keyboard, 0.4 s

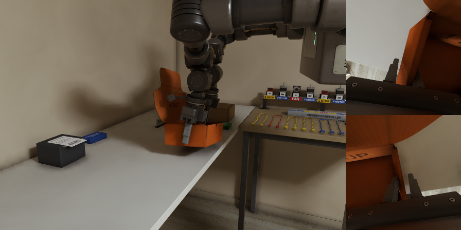R 131 305 1128, -14 98 12, 36 -6 93, 24. L 49 307 912, -19 98 -2, 37 9 92, 24. Base. Camera 1191, 0 23 97, 100 0 0

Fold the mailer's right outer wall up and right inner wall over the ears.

R> a1 f13 s2 x2 L> d1 f13 w2 x2
